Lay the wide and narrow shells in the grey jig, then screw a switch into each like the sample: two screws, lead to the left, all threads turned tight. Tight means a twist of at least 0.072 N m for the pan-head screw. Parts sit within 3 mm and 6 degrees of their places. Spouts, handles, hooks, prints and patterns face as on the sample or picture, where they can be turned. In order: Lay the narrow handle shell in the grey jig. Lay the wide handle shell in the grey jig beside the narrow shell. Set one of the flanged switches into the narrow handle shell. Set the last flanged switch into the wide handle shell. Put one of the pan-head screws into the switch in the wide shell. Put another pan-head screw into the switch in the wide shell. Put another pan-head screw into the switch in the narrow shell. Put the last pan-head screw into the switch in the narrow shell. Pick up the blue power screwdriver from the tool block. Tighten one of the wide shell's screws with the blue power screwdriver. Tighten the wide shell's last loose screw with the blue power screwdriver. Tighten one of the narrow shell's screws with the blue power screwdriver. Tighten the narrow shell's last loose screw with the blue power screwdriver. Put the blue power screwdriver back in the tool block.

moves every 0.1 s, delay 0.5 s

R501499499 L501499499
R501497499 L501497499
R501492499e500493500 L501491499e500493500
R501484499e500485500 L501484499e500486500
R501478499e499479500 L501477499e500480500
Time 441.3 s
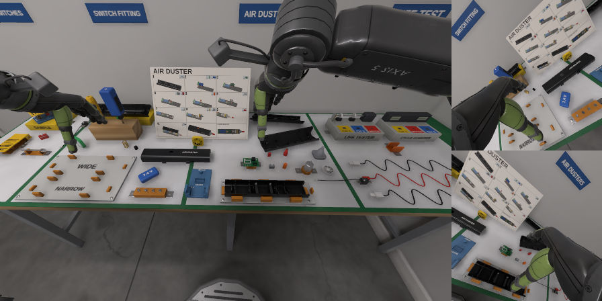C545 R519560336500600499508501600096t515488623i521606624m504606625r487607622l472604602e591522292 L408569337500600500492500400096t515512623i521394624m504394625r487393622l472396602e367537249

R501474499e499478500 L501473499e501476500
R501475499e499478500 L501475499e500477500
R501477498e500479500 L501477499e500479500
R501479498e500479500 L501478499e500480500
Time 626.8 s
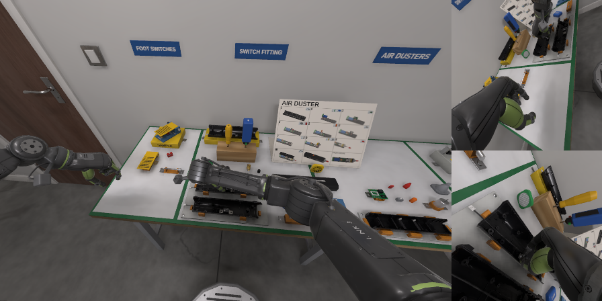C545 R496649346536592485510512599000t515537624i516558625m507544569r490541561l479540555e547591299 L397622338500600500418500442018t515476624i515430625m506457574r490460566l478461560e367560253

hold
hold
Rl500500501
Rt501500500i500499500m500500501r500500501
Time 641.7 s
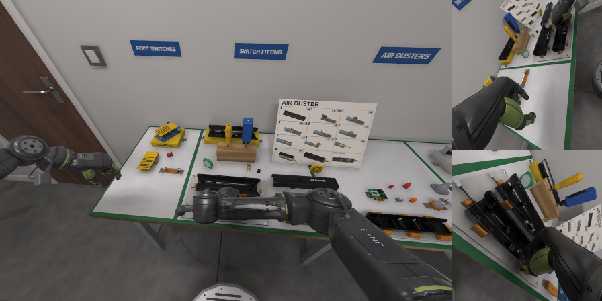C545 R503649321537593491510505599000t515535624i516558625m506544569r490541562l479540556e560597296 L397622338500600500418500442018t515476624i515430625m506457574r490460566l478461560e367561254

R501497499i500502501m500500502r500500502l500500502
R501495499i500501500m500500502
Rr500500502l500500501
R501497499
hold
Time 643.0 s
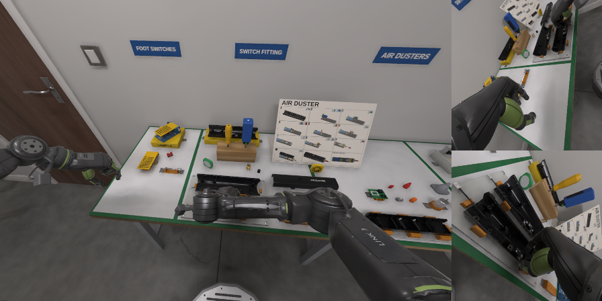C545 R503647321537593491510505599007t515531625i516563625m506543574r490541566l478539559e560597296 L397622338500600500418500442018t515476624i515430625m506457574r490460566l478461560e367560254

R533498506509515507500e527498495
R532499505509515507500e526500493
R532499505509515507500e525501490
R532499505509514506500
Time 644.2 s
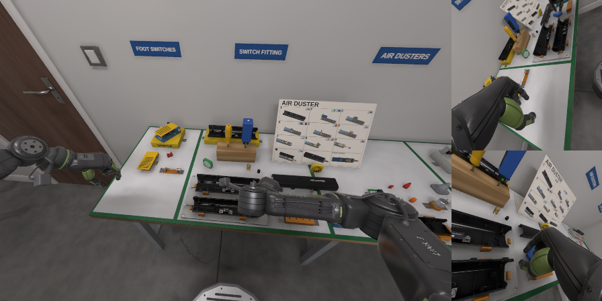C545 R534639329513599510560484579007t515531625i516563625m506543574r490541566l478539559e587593290 L397622338500600500418500442018t515476624i515430625m506457574r490460566l478461560e366561254

R531499505509514507500
R532499505509514506500
R531500504509515506500
R531500505509515507500
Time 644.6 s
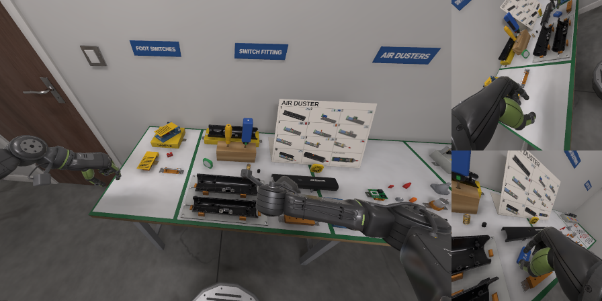C545 R548638332506598521577482561007t515531625i516563625m506543574r490541566l478539559e597592283 L396622338500600500418500442018t515476624i515430625m506457574r490460566l478461560e366560254

R532500505509514507500
R532499505509514506500e513496487
R531499505510515506500e511495490
R531500505510515507500
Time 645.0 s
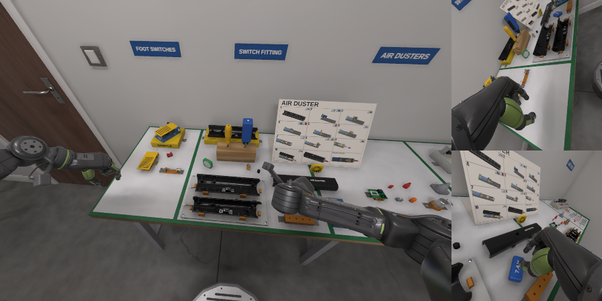C545 R561639335503594533590483540007t515531625i516563625m506543574r490541566l478539559e605593276 L396622338500600500418500442018t515476624i515430625m506457574r490460566l478461560e366561254

R531501505509514507500
R529503504508513506500
R524514503507511505500
R516524502505508504500
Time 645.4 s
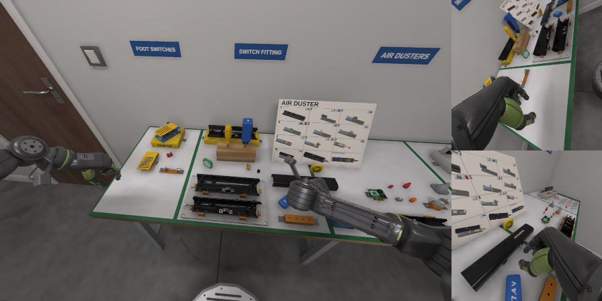C545 R575638338502589545598488517007t515531625i516563625m506543574r490541566l478539559e610592269 L396622338500600500418500442018t515476624i515430625m506457574r490460566l478461560e366561254

R507525501
R502519500
R501510499
hold
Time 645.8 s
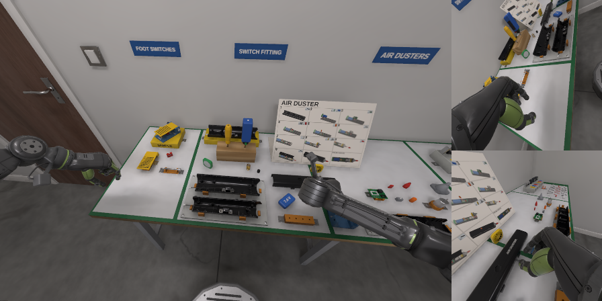C545 R586639340504583555600496498007t515531625i516563625m506543574r490541566l478539559e614591264 L396622338500600500418500442018t515476624i515430625m506457574r490460566l478461560e366561254

hold
hold
R499504502e498500504
R498509505e495502506
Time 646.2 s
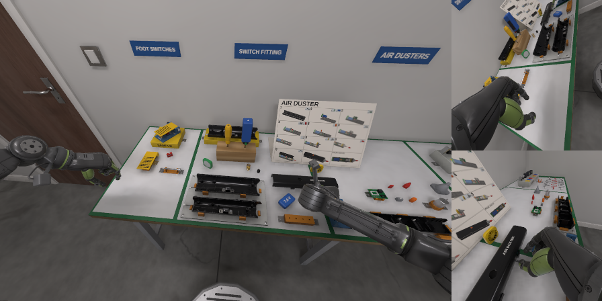C545 R590650341506581558600500490007t515531625i516563625m506543574r490541566l478539559e612595262 L396622338500600500418500442018t515476624i515430625m506457574r490460566l478461560e366561254

R498511506
R499509505
R500505502
hold
hold
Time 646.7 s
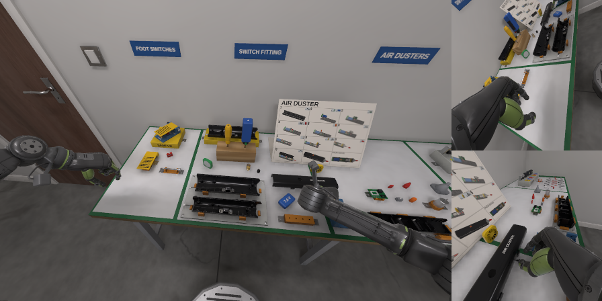C545 R590651342506581558600500490007t515531625i516563625m506543574r490541566l478539559e612595263 L396622338500600500418500442018t515476624i515430625m506457574r490460566l478461560e366561254

R502501501
R503503502
R502503501
R501502500
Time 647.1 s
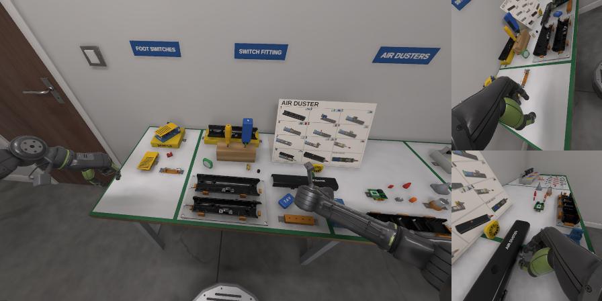C545 R589655344506581558600500490007t515531625i516563625m506543574r490541566l478539559e610597264 L396622338500600500418500442018t515476624i515430625m506457574r490460566l478461560e366561254

R501502499
Rt500499500
hold
hold
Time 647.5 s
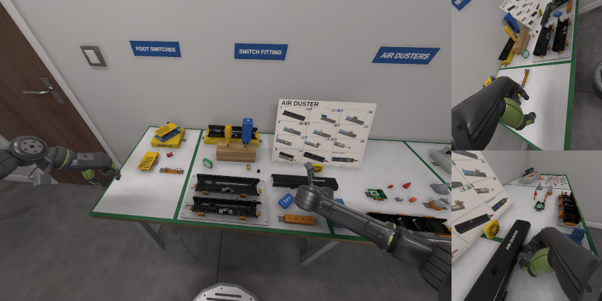C545 R590656345506581558600500490007t515531625i516563625m506543574r490541566l478539559e609597264 L396622338500600500418500442018t515476624i515430625m506457574r490460566l478461560e366561254

R501503500t499504500i500495500
R501504500
R502505500t499504500i500495500e496507497
R502505499t499502499e496509495
Rt499504499i501495499m500500498r500500498l501500499
R501505499t499505499m500500497r500500497l501500498
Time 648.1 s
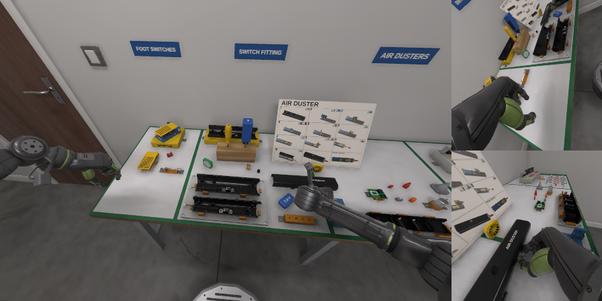C545 R590656345506581558600500491007t516531624i516563625m506543574r490541566l478539559e609598265 L396622338500600500418500442018t515476624i515430625m506457574r490460566l478461560e366561254

Rm500500497l501500497
Rm500500497r500500497
hold
hold
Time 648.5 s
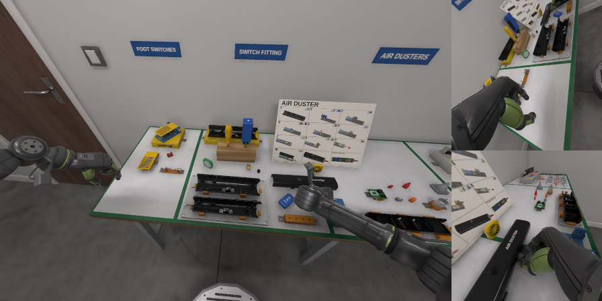C545 R590656346506581559600500491002t516533625i516558626m506543574r490541566l478539559e609599264 L396622338501600500418500442018t515476624i515430625m506457574r490460566l478461560e367561254

hold
hold
hold
hold
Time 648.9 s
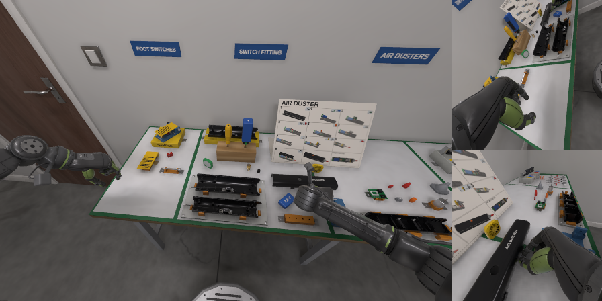C545 R590656346506581559600500491000t517536624i517555625m506543570r491541563l479539556e609599263 L396622338500600500418500442018t515476624i515430625m506457574r490460566l478461560e367561254

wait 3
R501503499t499502500
R501501499t500501500i500501500
R502499499500500502500t500498500i500502500
R502498499500500504500t500495500i500504500
R501496498t500496500
R500496497501500501500t500499500
Rt499500500i499503500m500500502r500500502l500500502
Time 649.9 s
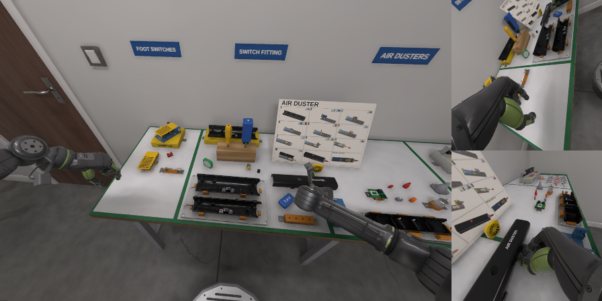C545 R590656346505581559600500491000t517536624i517555625m506543569r491541562l479539556e609599263 L396622338500600500418500442018t515476624i515430625m506457574r490460566l478461560e367561254

Rt498500500
Rt498499500m500500502
Rm500500502r499500502l500500502
Ri499501500m500500502
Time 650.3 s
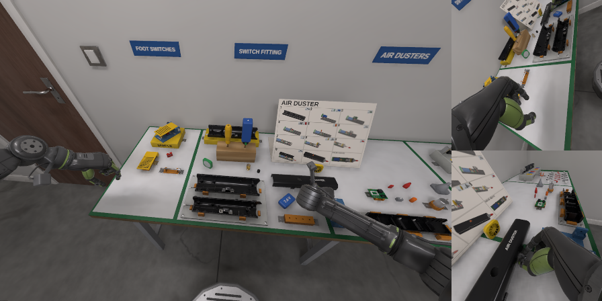C545 R590656345503581558599504491002t517533624i517557625m506543569r491541562l479539556e610599262 L396622338500600500418500442018t515476624i515430625m506457574r490460566l478461560e366561254

Rm500500502r500500502
Rt499505500i500497500
R500500499
Rt500504500i501496500
R501501499t500502499
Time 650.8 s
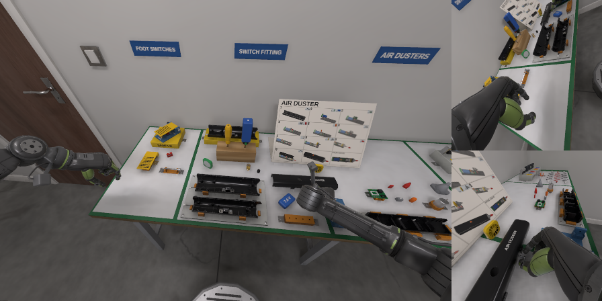C545 R590655345502581559599504491005t515532624i516561625m506543572r490540564l479539558e610599262 L396622338500600500418500442018t515476624i515430625m506457574r490460566l478461560e366561254

R501501499t500503499i500497499m500500498r500500498l500500498
Rt501501500i500499500m499500500r499500500l501500500
Rt500502500i500498500m500500499r500500499l500500499
Rm500500498r500500498l500501499
Rt500503499m500500497r500500497l500500498
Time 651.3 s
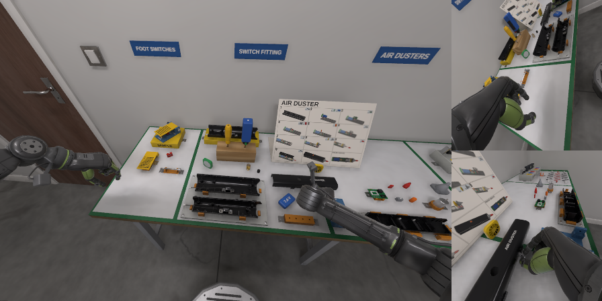C545 R590656345502581559599504491000t515536624i516558625m506543574r490540566l479539559e610599262 L396622338500600500418500442018t515476624i515430625m506457574r490460566l478461560e366561254

Ri500497499l500500498
Rm500500498
Rr500501499
hold
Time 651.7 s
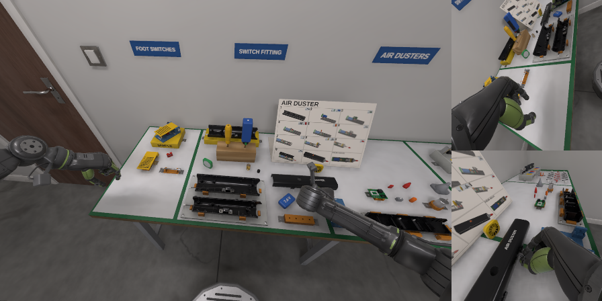C545 R590656345502581559599504491000t515538624i516557625m506543573r490540565l479539559e610599262 L396622338500600500418500442018t515476624i515430625m506457574r490460566l478461560e366561254

hold
hold
hold
Rt500501500i500499500
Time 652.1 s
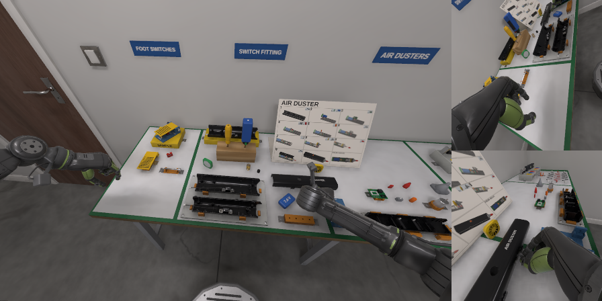C545 R590656345502581559599504491000t515539624i516555625m506544570r490540562l478539556e610599262 L396622338500600500418500442018t515476624i515430625m506457574r490460566l478461560e366561254

Rt500499500i500501500
Rt500498500i500502500
Rt500496500i499504500
Rt500489500i499511500m500500501r500500501l500500501
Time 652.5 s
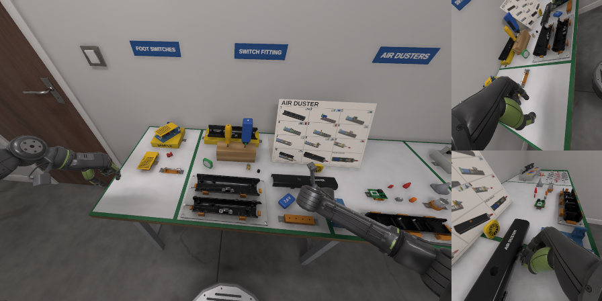C545 R590656345502581559599504491000t515539624i516555625m506544569r490541562l478539556e610599262 L396622338500600500418500442018t515476624i515430625m506457574r490460566l478461560e366561254

Rt500489500i499512500m500500502r500500502l500500502
Rm500499503
Rt500496500i499506500m500500502r500500502l501500502
Ri499504501m500500502
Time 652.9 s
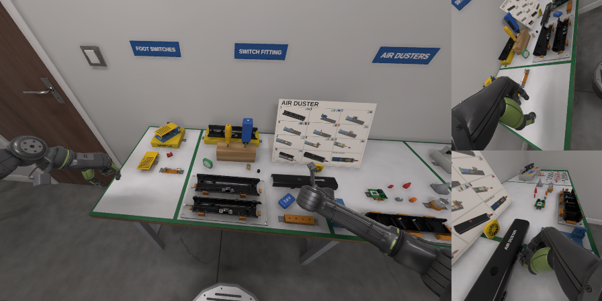C545 R590656345502581559599504491000t515538624i516556625m506544569r490541562l478539556e610599262 L396622338500600500418500442018t515476624i515430625m506457574r490460566l478461560e366561254

Rm500500502r500500502
Rr500499501l500500501
Rr500499501
R501499500
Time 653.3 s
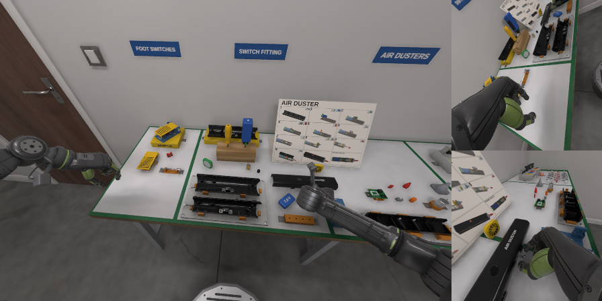C545 R590656345502581559599504491014t515526624i515567625m506543571r490541564l478539558e610599262 L396622338500600500418500442018t515476624i515430625m506457574r490460566l478461560e366561254

R501497500
R501495499498501500500i500501500
R501492498495502499500i500499500
R500490498493502499500i500498500
R500489497493502498500
R500492498495501498500
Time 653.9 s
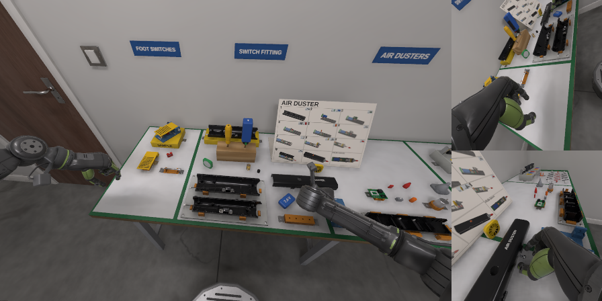C545 R590656345502581559599504491017t515525624i515570626m506543574r490540566l479539560e610599262 L396622338500600500418500442018t515476624i515430625m506457574r490460566l478461560e366561254

R501496499
hold
hold
hold
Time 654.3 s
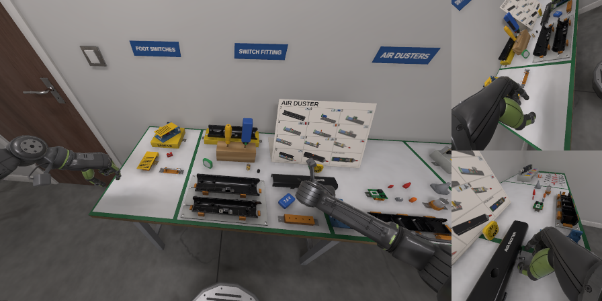C545 R590654344504583555599502489017t515525624i515571626m506543574r490540566l479539560e609598264 L396622338500600500418500442018t515476624i515430625m506457574r490460566l478461560e366561254

hold
R500500499
hold
R500500499
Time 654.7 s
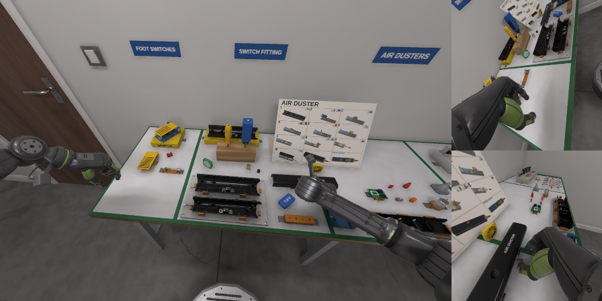C545 R590651344507587550599500487017t515525624i515570626m506543574r490540566l479539560e609598265 L396622338500600500418500442018t515476624i515430625m506457574r490460566l478461560e366561254

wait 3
Rt500499501i500501500
Rt500491502i500510501
Rt500479502i500523501
Rt500470499i500528499
Rt500473497i500524497
hold
hold
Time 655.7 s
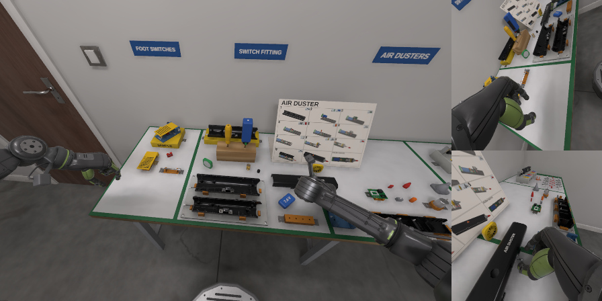C545 R590652344507587550599500487018t515523625i515571626m506543574r490540566l479539560e609598265 L396622338500600500418500442018t515476624i515430625m506457574r490460566l478461560e366561254

hold
hold
Rt500511501i500488501
hold
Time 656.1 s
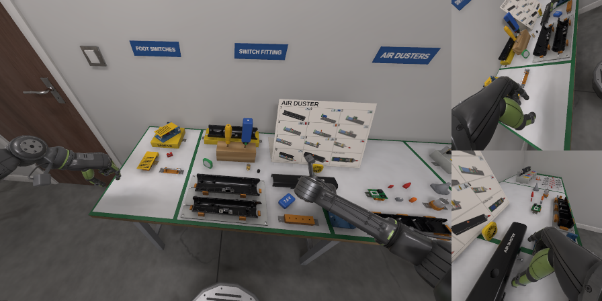C545 R590652344507587550599500487067t515491624i515603625m506543574r490540566l479539560e609598265 L396622338500600500418500442018t515476624i515430625m506457574r490460566l478461560e366561254

Rt500513500i500488497
Rt500510495i500490489
Rt500512489i501488483
Rt501512484i501490486
Rt501510487i501490493
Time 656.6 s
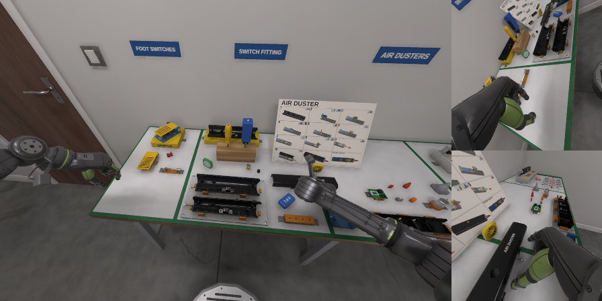C545 R590651344507587550599500487060t515494624i515596626m506543574r490540566l479539560e609598265 L396622338500600500418500442018t515476624i515430625m506457574r490460566l478461560e366561254

Rt501512493i501490499
Rt501509498i502488500
Rt501511499i501495500
Ri501496500
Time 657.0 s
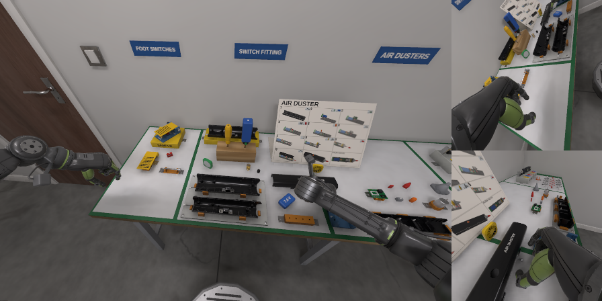C545 R590651344507587550599500487035t515511616i516579611m506543574r490540566l479539560e609598265 L396622338500600500418500442018t515476624i515430625m506457574r490460566l478461560e366561254

Ri500498500
Rt499496500i500497499
Rt500504497i501489495m500500498r500500498l500500498
Rt500501499i500498499m500501500r499500500l501500500
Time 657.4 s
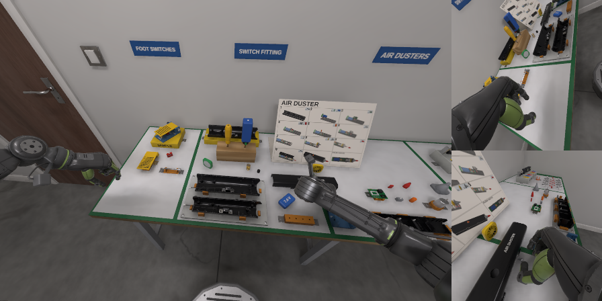C545 R590651344507587550599500487016t517524607i518566608m506543574r490540566l479539560e609598265 L396622338500600500418500442018t515476624i515430625m506457574r490460566l478461560e366561254

Rt501509497i501493497m500500498r500500498l500500499
Rt500500502i499506503m500500501r500500501l500500501
Ri499505502
hold
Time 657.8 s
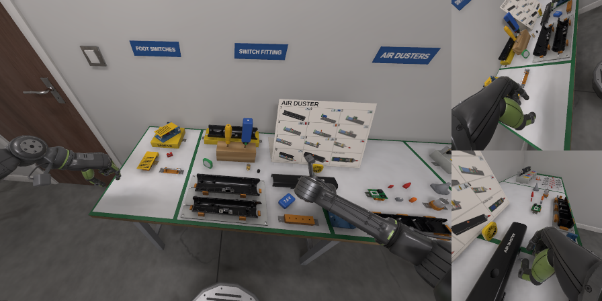C545 R590651344507587550599500487009t517529606i518563608m506543574r490540566l479539560e609598265 L396622338500600500418500442018t515476624i515430625m506457574r490460566l478461560e366561254

R501500500
hold
hold
hold
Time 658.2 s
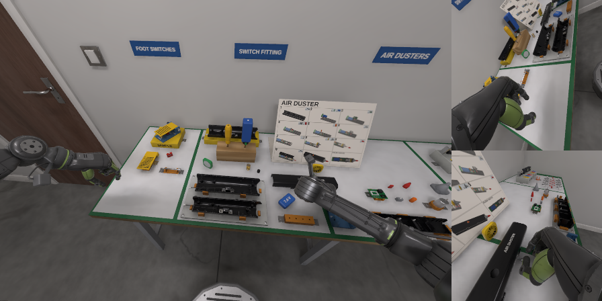C545 R590651344507587550599500487003t517533605i518560607m506543573r490540565l478539559e609598265 L396622338500600500418500442018t515476624i515430625m506457574r490460566l478461560e366561254

R500500499
hold
R501500499
hold
R501500500
hold
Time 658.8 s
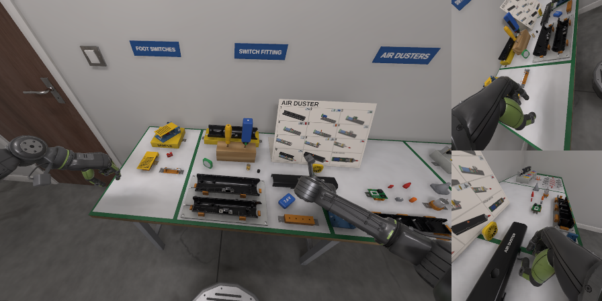C545 R590652344507587550599500487007t517531607i518563608m506543574r490540566l478539560e608598265 L396622338500600500418500442018t515476624i515430625m506457574r490460566l478461560e366561254

hold
hold
hold
R501500499
hold
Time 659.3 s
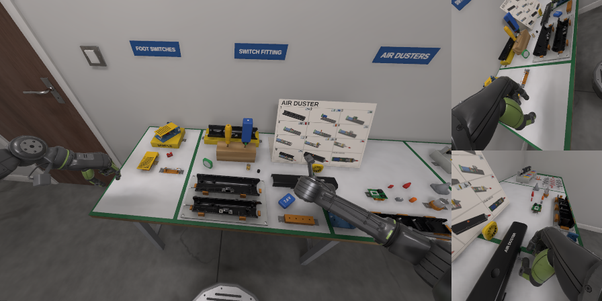C545 R590652344507587550599500487007t517531607i518563608m506543574r490540566l478539560e608598265 L396622338500600500418500442018t515476624i515430625m506457574r490460566l478461560e366561254

hold
hold
R501500500
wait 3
R500503500
R501508501
R501510501
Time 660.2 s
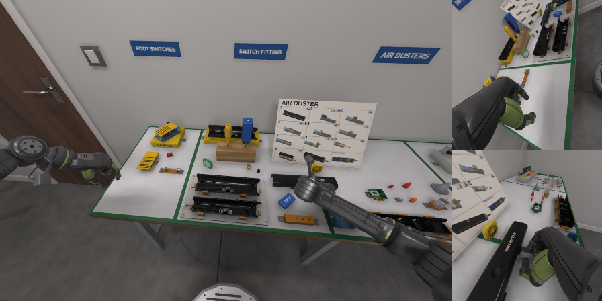C545 R590653344507587550599500487007t517531607i518563608m506543574r490540566l478539560e608598265 L396622338500600500418500442018t515476624i515430625m506457574r490460566l478461560e366561254

R501509501
R501508501
R501506501
R501503500
hold
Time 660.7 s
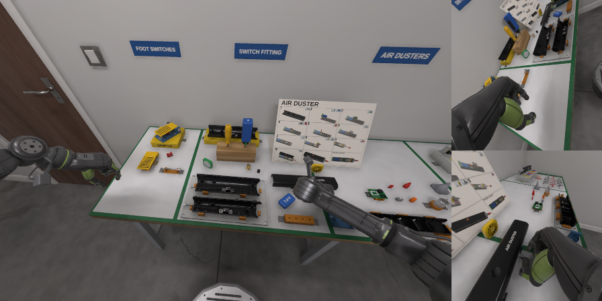C545 R590655345507587550599499487007t517531607i518563608m506543574r490540566l478539560e607599266 L396622338500600500418500442018t515476624i515430625m506457574r490460566l478461560e366561254

hold
hold
hold
R501501500
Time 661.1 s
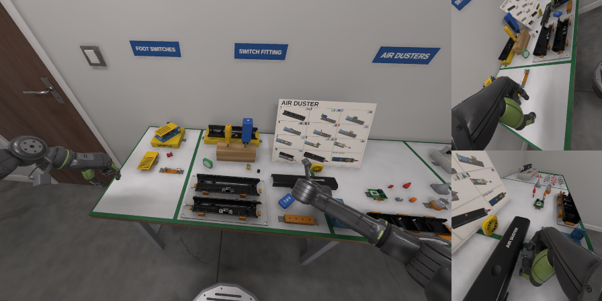C545 R590658346507587550599500487007t517531607i518563608m506543574r490540566l478539560e606600266 L396622338500600500418500442018t515476624i515430625m506457574r490460566l478461560e366561254

R501502500
R500502500
R500502499e499498503
R500502499
R501501500
R501501499
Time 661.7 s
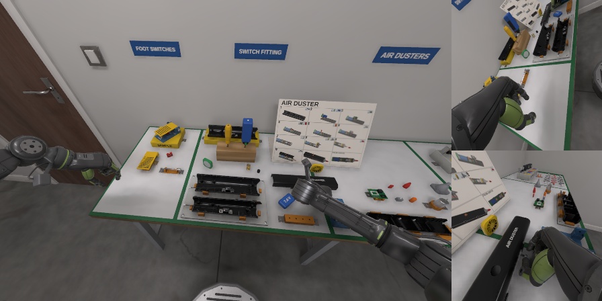C545 R590659346507586550599500487007t517531607i518563608m506543574r490540566l478539560e606601266 L396622338500600500418500442018t515476624i515430625m506457574r490460566l478461560e366561254

hold
R501500499t500499500
hold
Rt500505500i500495500
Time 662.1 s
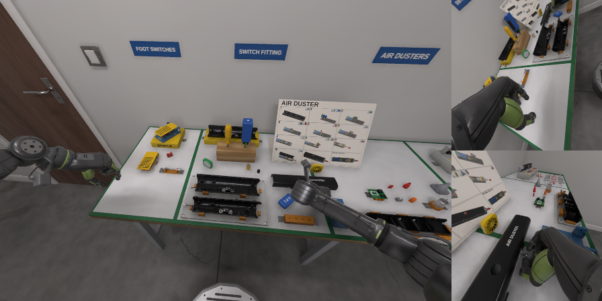C545 R590660346507586550599500487007t517531607i518563608m506543574r490540566l478539560e605600266 L396622338500600500418500442018t515476624i515430625m506457574r490460566l478461560e366561254

Rt500505500
Ri501495500
Ri501495500
Rt500501500i501495500
Rt500502500i501495500
Rt500499499i500499499l501500499
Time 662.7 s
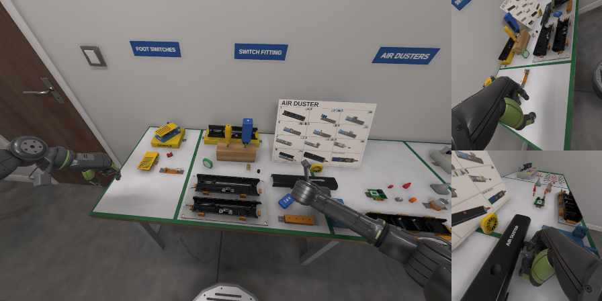C545 R590661346507586550599500487006t518532606i518562608m506543574r490540566l478539560e605600266 L396622338500600500418500442018t515476624i515430625m506457574r490460566l478461560e366561254

Rt500500498m500500498r500500497l501500498
Rt500503499i500498499m500500497l501500497
Rm500500497r500500497
Rm500500497r500501498l500501498
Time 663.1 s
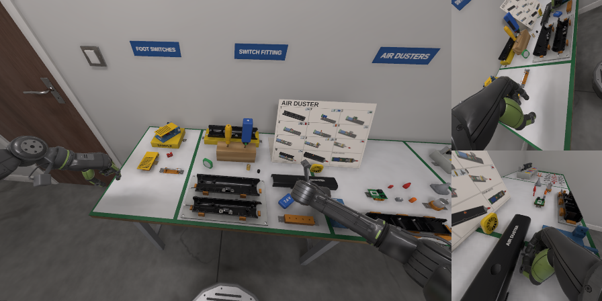C545 R590661346507586550599500487000t518536606i519556608m506543574r490540566l478539560e605601266 L396622338500600500418500442018t515476624i515430625m506457574r490460566l478461560e366561254

Rt500502499r500501498
Ri500497499m500500498
Rl500500499
hold
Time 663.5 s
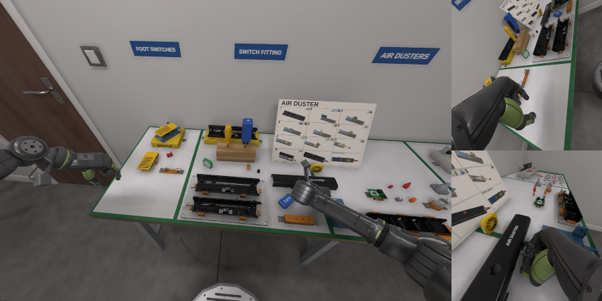C545 R590661346507587550599500487000t518535605i519555608m506543573r490540564l479539558e605601266 L396622338500600500418500442018t515476624i515430625m506457574r490460566l478461560e366561254

hold
hold
hold
hold
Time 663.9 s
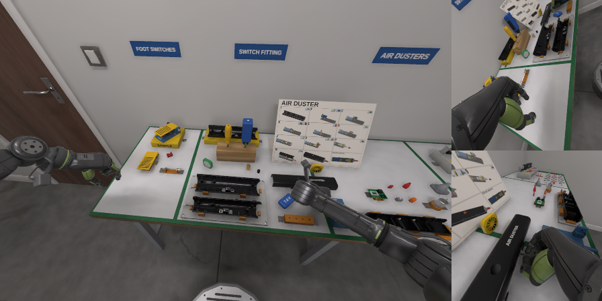C545 R590661346507586550599500487000t518536606i519555608m507543569r490541561l479540556e605601266 L396622338500600500418500442018t515476624i515430625m506457574r490460566l478461560e366561254

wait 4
R500501499
hold
hold
R501501499
hold
hold
R501500499
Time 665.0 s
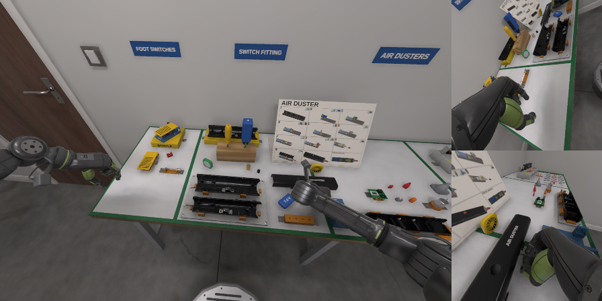C545 R590661346507586550599500487000t518535606i519554608m507543568r490541561l478540555e605601266 L396622338500600500418500442018t515476624i515430625m506457574r490460566l478461560e366561254

R500499499
R500498498
R500497497
R501496494
R501496492
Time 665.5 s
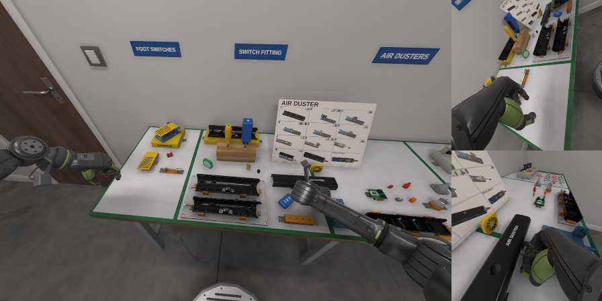C545 R590661346507586550599500487000t518535606i519554608m507543568r490541561l478540555e605601267 L396622338500600500418500442018t515476624i515430625m506457574r490460566l478461560e366561254

R501497492
R500497493
hold
hold
